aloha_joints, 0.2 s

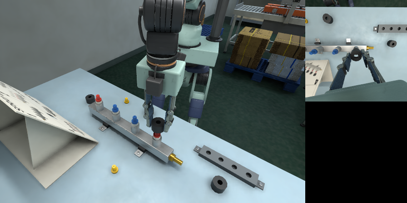R joints 11 42 20 80 -15 62 -165, 607 20 151, -1 1 -100, 5 100 1, 39. Torso joints 399. Base. Camera 931 101 496, -74 -23 -63, -31 95 3
[0.196, 0.730, 0.357, 1.390, -0.257, 1.074, -2.887, 0.28, 0.399, 0.000, 0.000, 0.000]

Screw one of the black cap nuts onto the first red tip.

[0.197, 0.745, 0.354, 1.401, -0.264, 1.040, -2.885, 0.00, 0.399, 0.000, 0.000, 0.000]
